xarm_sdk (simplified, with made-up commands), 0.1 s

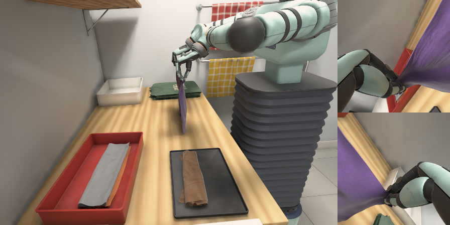R 468 -118 1038, 15 -18 -97, 99 4 15, 0, tips 12 35 105, 18 41 105, 3 40 105. L 467 131 1038, 16 36 -92, -99 4 -15, 0, tips 14 -34 105, 16 -42 106, 3 -35 104. Base. Camera 537 908 1258, -1 -90 -43, -100 3 -5
right.set_servo_cartesian([468.4, -118.0, 1038.2, 171.2, 10.3, 90.5])
right.set_gripper_position(0)
right.move_thumb(11.5, 35.3, 105.0)
right.move_index(18.2, 41.3, 105.3)
right.move_middle(2.7, 40.3, 105.0)
left.set_servo_cartesian([467.3, 130.6, 1038.5, -170.5, 21.1, -88.7])
left.set_gripper_position(0)
left.move_thumb(14.4, -33.5, 104.9)
left.move_index(16.2, -42.5, 105.5)
left.move_middle(3.0, -35.2, 104.4)
base.move(0.0, 0.0, 0.0)

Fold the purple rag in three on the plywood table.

right.set_servo_cartesian([468.7, -118.2, 1038.4, 171.2, 10.3, 90.5])
right.move_thumb(15.0, 57.0, 95.7)
right.move_index(15.8, 26.2, 98.1)
right.move_middle(4.1, 35.3, 101.9)
left.set_servo_cartesian([467.8, 130.8, 1038.7, -170.4, 21.1, -88.7])
left.move_thumb(15.0, -54.1, 96.2)
left.move_index(16.2, -28.2, 98.9)
left.move_middle(3.9, -31.4, 101.3)
base.move(0.4, 0.0, 0.0)
